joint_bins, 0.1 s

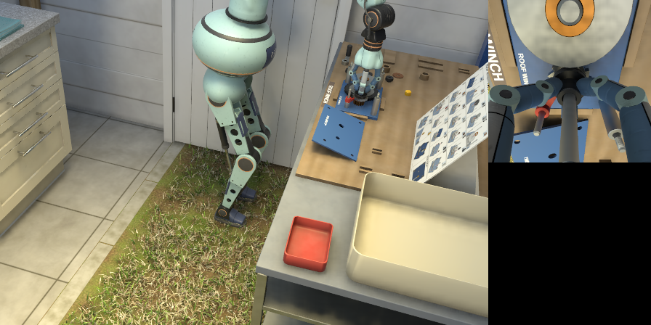R joints 31 41 91 4 44 -3, 465 -287 921, 0 0 -100, 86 -50 0, 17, tips 0 -17 146, 14 8 146, -15 8 145. Torso joints 310. Base. Camera 460 -1946 1755, -18 79 -59, 96 27 8

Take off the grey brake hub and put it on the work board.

128 127 128 128 129 128 4 128 128 128 128 128 128 128 128 128 128 128 128 128
